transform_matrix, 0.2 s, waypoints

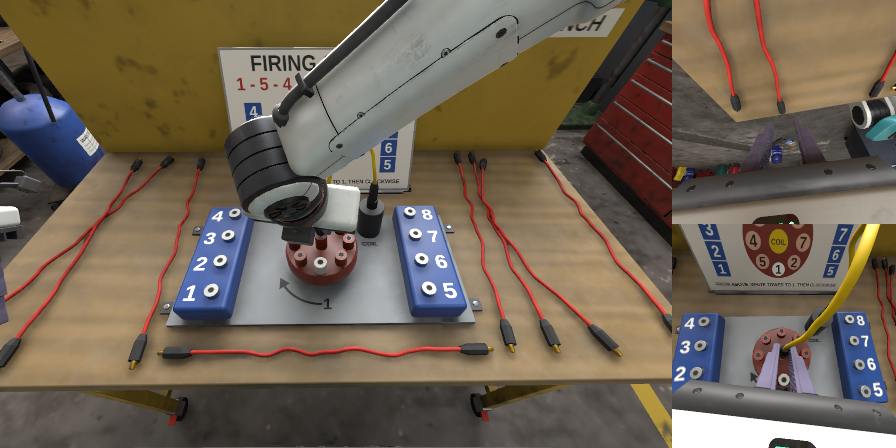R 443 27 129, 50 -8 -86, -16 -99 0, 17. L 304 533 83, -64 2 -77, -3 -100 0, 38. Base. Head 0 50. Camera 147 0 487, 64 0 -77, 0 -100 0
right matrix: 0.853 -0.164 0.496 0.443 -0.144 -0.986 -0.079 0.027 0.502 -0.003 -0.865 0.129; gripper: 0.017
left matrix: 0.765 -0.035 -0.643 0.304 -0.026 -0.999 0.023 0.533 -0.644 -0.001 -0.765 0.083; gripper: 0.038
base: 0.000 0.000 0.000
head: 0.000 0.874

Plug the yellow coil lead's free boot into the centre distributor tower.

right matrix: 0.863 -0.152 0.482 0.441 -0.132 -0.988 -0.075 0.027 0.488 0.001 -0.873 0.120; gripper: 0.000
left matrix: 0.764 -0.035 -0.644 0.304 -0.026 -0.999 0.023 0.533 -0.644 -0.001 -0.765 0.084
head: -0.007 0.864
